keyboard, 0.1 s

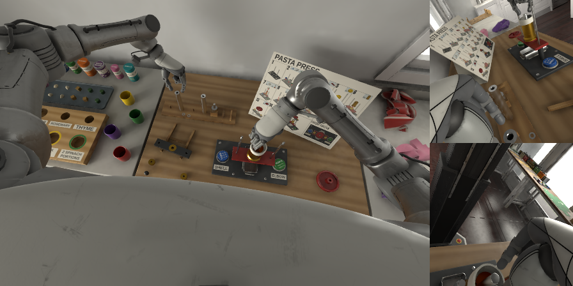R 162 571 252, -4 100 0, -81 -3 -59, 14, tips 15 30 134, 17 72 136, 7 48 76, -11 44 70. L -169 623 538, -3 98 -21, -99 0 15, 20, tips 14 -25 135, 16 -75 136, 7 -47 80, -11 -44 71. Base. Head 9 66. Camera 1583, 0 91 41, 100 0 0

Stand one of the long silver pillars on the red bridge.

R> r2 middle 0 0 1 L> f6 s1 x1
